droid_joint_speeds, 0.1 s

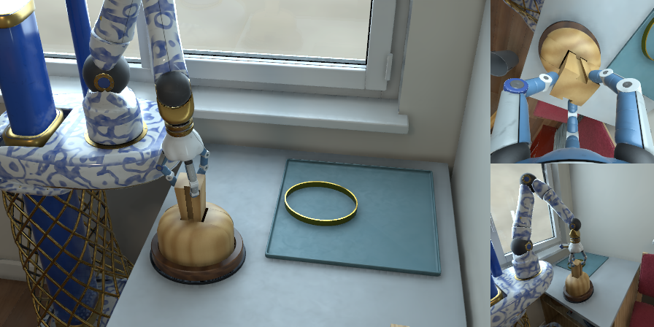R joints -14 17 -60 136 30 41 -69, 298 -178 230, 3 8 -100, 100 0 3, 54, tips 0 -32 145, 32 19 146, -31 19 146. Torso joints 580. Base. Camera 663 -1321 1112, -16 80 -57, 98 18 -2

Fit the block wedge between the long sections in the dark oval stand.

[-0.16, -0.06, -0.05, 0.10, -0.06, -0.20, 0.12, 0.72, 0.000, 0.000, 0.000, 0.000, 0.000, 0.000, 0.000, 0.000, 0.000, 0.000, 0.000, 0.000, 0.00]
